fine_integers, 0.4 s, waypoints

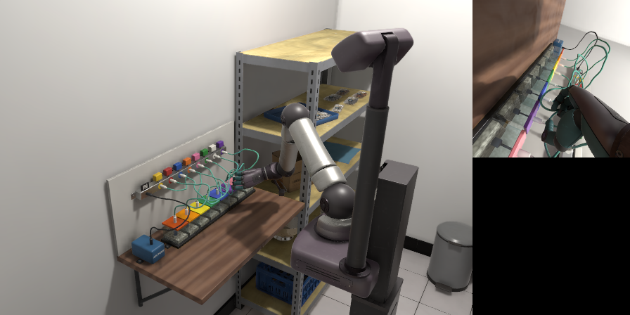R 609 -220 981, 92 -6 -38, 7 100 1, 11, tips 18 29 106, 18 65 107, 6 44 75, -9 41 66, -21 39 60. Base. Camera -328 1153 1854, 51 -76 -41, -83 -56 0
60885,-22017,98128,803,19550,-358,1092,1776,2860,10605,1794,6530,10750,627,4374,7479,-929,4067,6635,-2084,3895,5959,0,0,0

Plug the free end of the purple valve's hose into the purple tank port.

56008,-21795,98132,793,19557,-346,1069,1772,2874,10610,1793,6536,10745,608,4372,7378,-1040,4057,6639,-2079,3891,5896,-2,-1,1
